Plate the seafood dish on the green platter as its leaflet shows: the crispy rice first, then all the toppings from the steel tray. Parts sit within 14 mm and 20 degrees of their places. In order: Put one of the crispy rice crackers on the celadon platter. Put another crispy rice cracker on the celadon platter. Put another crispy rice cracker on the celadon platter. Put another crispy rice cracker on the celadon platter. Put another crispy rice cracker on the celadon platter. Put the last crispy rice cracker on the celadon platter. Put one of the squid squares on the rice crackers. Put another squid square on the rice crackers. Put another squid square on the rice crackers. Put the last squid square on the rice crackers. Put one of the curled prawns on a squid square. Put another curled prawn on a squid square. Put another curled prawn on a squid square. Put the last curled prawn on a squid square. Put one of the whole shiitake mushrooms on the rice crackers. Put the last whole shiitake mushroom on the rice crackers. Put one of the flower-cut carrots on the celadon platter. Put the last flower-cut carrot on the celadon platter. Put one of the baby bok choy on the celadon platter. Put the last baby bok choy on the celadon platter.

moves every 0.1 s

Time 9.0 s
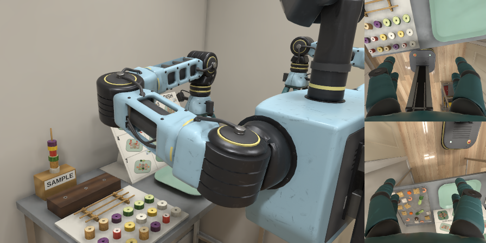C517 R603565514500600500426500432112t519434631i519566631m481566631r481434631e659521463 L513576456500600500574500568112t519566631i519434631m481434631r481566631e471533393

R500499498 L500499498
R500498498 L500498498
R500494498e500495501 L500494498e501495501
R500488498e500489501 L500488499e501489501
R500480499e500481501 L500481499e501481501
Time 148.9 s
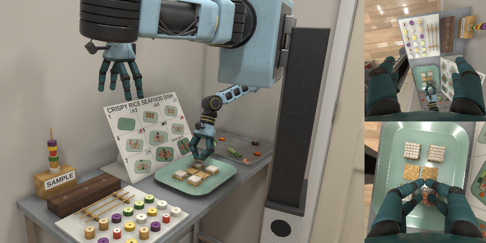C517 R521621524480591463413500549000t519491629i519507628m481513630r481487630e595539573 L459540447500600500430500571112t519566631i519434631m481434631r481566631e472492372

R501505500
R501509500
R501510500t500498501i500502501m500496499r500504499
R501508500t500495502i500506502m500501500r500500499
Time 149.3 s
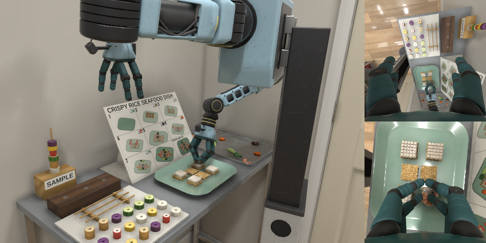C517 R521623524477591464415500553000t519491629i519507629m481513630r481487630e596540572 L459540447500600500430500571112t519566631i519434631m481434631r481566631e472492372

Rt500493502i500508503m500503501r500497501
R501502500i500507502m500503501
Rm500503501r500497501
Rr500499500
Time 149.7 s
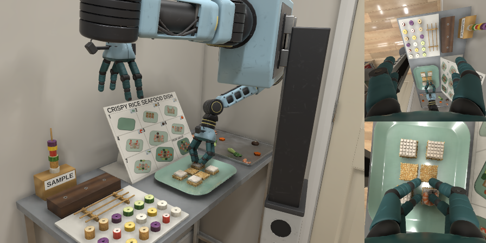C517 R521624524477591464415500553015t519484631i519515631m481515631r481484631e596540571 L459540447500600500430500571112t519566631i519434631m481434631r481566631e472492372

hold
hold
R501495500m500502500
R502489501
R505481510
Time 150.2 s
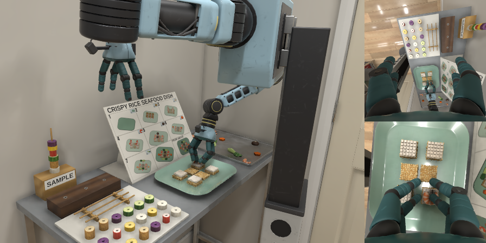C517 R521623524477591464415499553015t519484631i519516631m481517631r481484631e596539572 L459540447500600500430500571112t519566631i519434631m481434631r481566631e472492372

R510477522500502500500t500498500i500502500m500502500r500498500
R517481542500507500500m500501500
R524488560500513500500i500502500r500498500
R527495572500521500500t500499500
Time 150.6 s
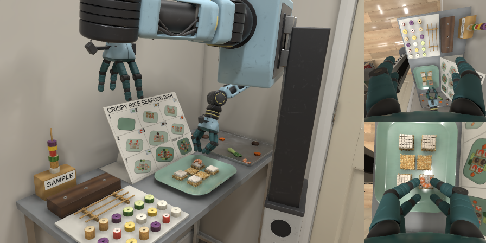C517 R525616536475591466419500558019t519482631i519517631m481518631r481483631e599527580 L459540447500600500430500571112t519566631i519434631m481434631r481566631e472492372

R527498578500527500500
R522500580500532500500
R514500582500534501500
R503499582500535501500
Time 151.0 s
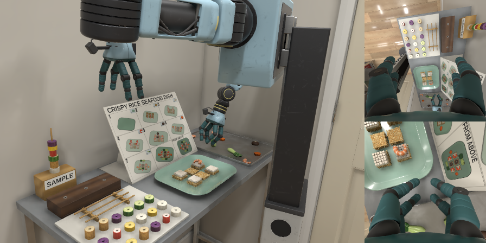C517 R532616563465590476443500582020t519482631i519518631m481518631r481482631e598507589 L459540447500600500430500571112t519566631i519434631m481434631r481566631e472492372

R493499583501536500500
R482499582501536500500
R473500580501536500500
R467502578501536500500
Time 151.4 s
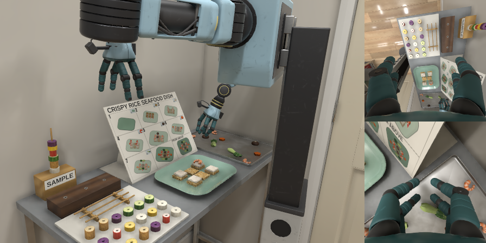C517 R526616591458590492481500598020t519482631i519518631m481518631r481482631e596506590 L459540447500600500430500571112t519566631i519434631m481434631r481566631e472492372

R466505574501536500500
R469513565501534500500
R474520552501532500500
R483524533501525500500
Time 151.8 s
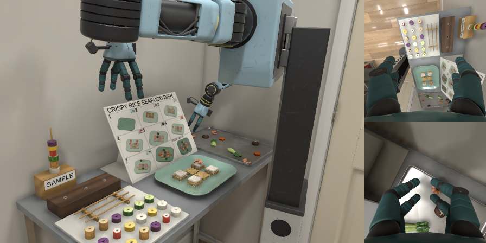C517 R515620615458590508521501598020t519482631i519518631m481518631r481482631e594525584 L459540447500600500430500571112t519566631i519434631m481434631r481566631e472492372

R490523517501518500500
R496516506501510500500
hold
hold
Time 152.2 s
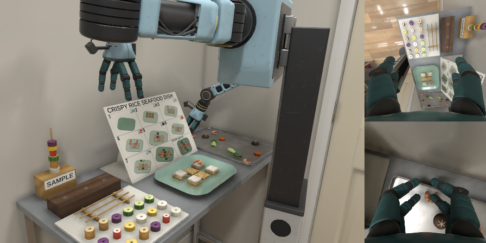C517 R512626620460590515537501593020t519482631i519518631m481518631r481482631e590533581 L459540447500600500430500571112t519566631i519434631m481434631r481566631e472492372

hold
hold
R501505500
R501510501500499500500
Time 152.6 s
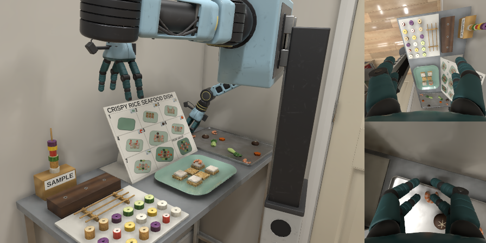C517 R512626620460590516537500593020t519482631i519518631m481518631r481482631e589533580 L459540447500600500430500571112t519566631i519434631m481434631r481566631e472492372

R502514500
R501513500t500505500i500495500m500495500r500505500
R501510499
R501506499t500503500i500498500m500498500r500502500
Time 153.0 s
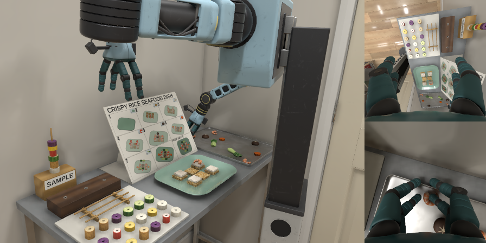C517 R512630620460590515536500593016t519484631i519516631m481516631r481484631e587536579 L459540447500600500430500571112t519566631i519434631m481434631r481566631e472492372

R501503499t500502498i500496498m500496498r500503498
R501503499500500499500t500503498i500494497m500494497r500506497
R501502499
R501500499t500503499i500494498m500493498r500507498
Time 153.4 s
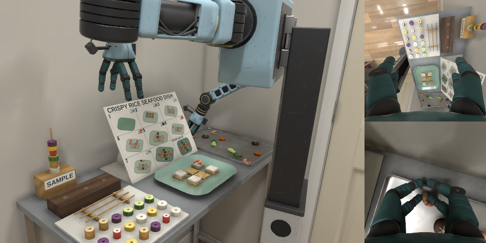C517 R512631620461591515536500593005t519488629i519510629m481513630r481487630e587537579 L459540447500600500430500571112t519566631i519434631m481434631r481566631e472492372

R501495499
R501490499i500498500
R501484500t500501500
R501482499
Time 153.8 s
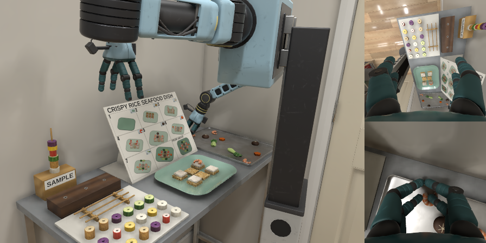C517 R512629620461591515536500593000t519490629i519507628m481513630r481487630e588535580 L459540447500600500430500571112t519566631i519434631m481434631r481566631e472492372

R501486499
hold
hold
hold
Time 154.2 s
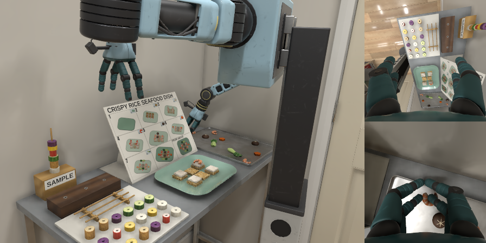C517 R512625620461591515536500593000t519491629i519507628m481513630r481487630e590533581 L459540447500600500430500571112t519566631i519434631m481434631r481566631e472492372

R502489496500498500500
R506480489500495501500
R515477471500491501500
R525482452500486500500
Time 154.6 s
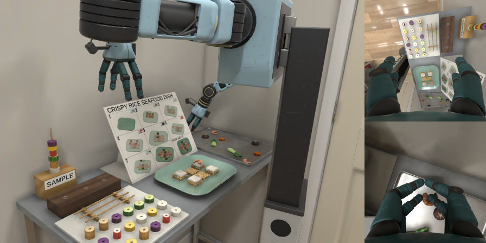C517 R515620615459590513530499595000t519491629i519507629m481513630r481487630e594527583 L459540447500600500430500571112t519566631i519434631m481434631r481566631e472492372

R532489435500481500500
R535495426499478500500
R533499420499475500500e510462508
R528500418498474500500e509475503
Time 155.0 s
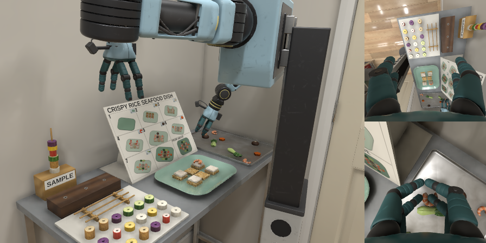C517 R526618595458590505509498600000t519491629i519507629m481513630r481487630e601513586 L459540447500600500430500571112t519566631i519434631m481434631r481566631e472492372

R518499415498474500500e510491497
R508499415498474500500
R494499416499474500500
R482499419499474500500
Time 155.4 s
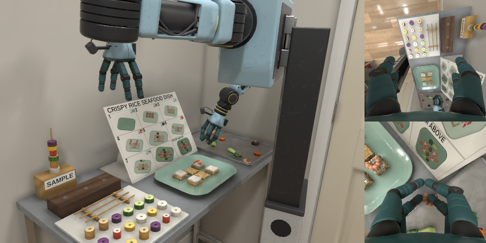C517 R529618563459591490476499597000t519491629i519507629m481513630r481487630e605514583 L459540447500600500430500571112t519566631i519434631m481434631r481566631e472492372

R471499421499474500500
R465498422499474500500
R463498423499474500500
R462498424499474501500
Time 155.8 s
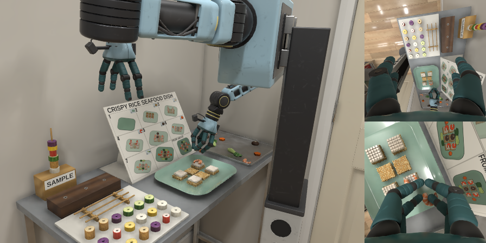C517 R519618537464591479448500586000t519491629i519507629m481513630r481487630e603531576 L459540447500600500430500571112t519566631i519434631m481434631r481566631e472492372

R463499424499474501500
R464499426499475501500
R467501432500477500500
R472502442500480500500
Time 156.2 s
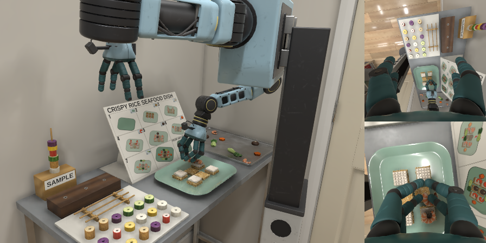C517 R509618515470591470428500570000t519491629i519507629m481513630r481487630e591548565 L459540447500600500430500571112t519566631i519434631m481434631r481566631e472492372

R479505457500485500500
R486507471499490500500
R493506484
hold
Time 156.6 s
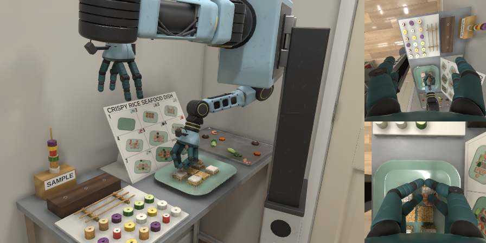C517 R503621502475591466419500559000t519491629i519507629m481513630r481487630e582555558 L459540447500600500430500571112t519566631i519434631m481434631r481566631e472492372

hold
hold
hold
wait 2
R501504501
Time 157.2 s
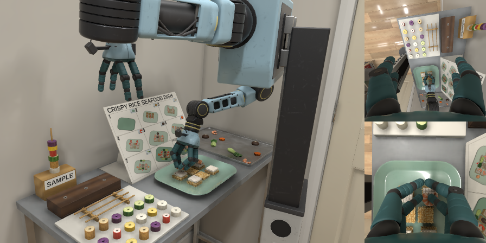C517 R503621502475591466419500559000t519491629i519507629m481513630r481487630e582555558 L459540447500600500430500571112t519566631i519434631m481434631r481566631e472492372

R502508501r500506498
R502510501t500498501i500502501m500496499r500504499
R501508500t500495501i500506501m500501500r500499500
R501505500t500494502i500509502m500503501r500497501
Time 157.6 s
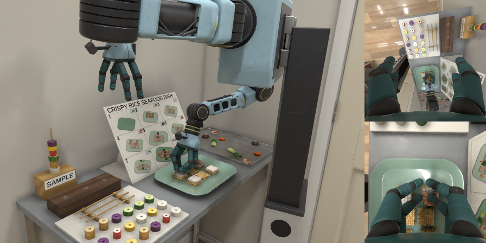C517 R503624502475591466419500559006t519488630i519510629m481514630r481486630e581555557 L459540447500600500430500571112t519566631i519434631m481434631r481566631e472492372

Rm500503501r500497501
Rt500497501r500497501
Ri500502501r500499500
Rm500502500
hold
Rm500502500
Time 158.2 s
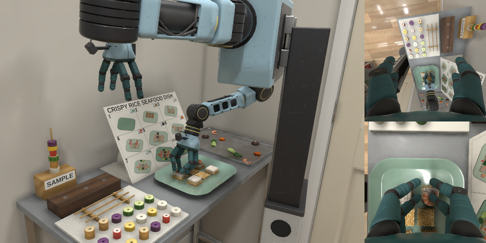C517 R503624502475591466419500559016t519484631i519516631m481516631r481484631e581555557 L459540447500600500430500571112t519566631i519434631m481434631r481566631e472492372

hold
hold
R501494500
R502488501m500501501e500496507
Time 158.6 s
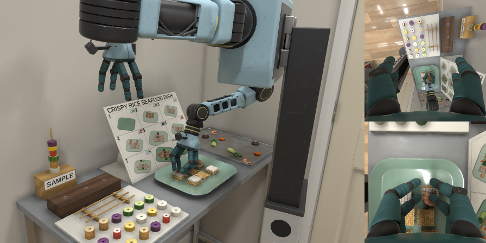C517 R503623502475591466419500559016t519484631i519516631m481517631r481484631e581555557 L459540447500600500430500571112t519566631i519434631m481434631r481566631e472492372

R508481505500499501500m500500501
R516478510500498501500t500498500i500502500m500501500r500498500
R527482516500492500500
R535488520500485500500
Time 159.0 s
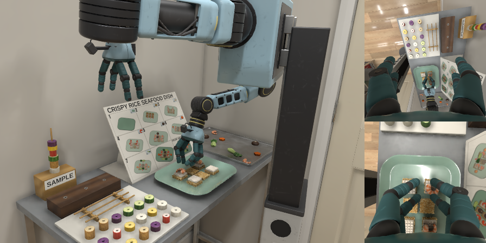C517 R508617506476591465416499555019t519482631i519517631m481518631r481483631e585551563 L459540447500600500430500571112t519566631i519434631m481434631r481566631e472492372

R540495522500473500500
R542498523500462500500
R543500524500452499500
R544500525500445499500
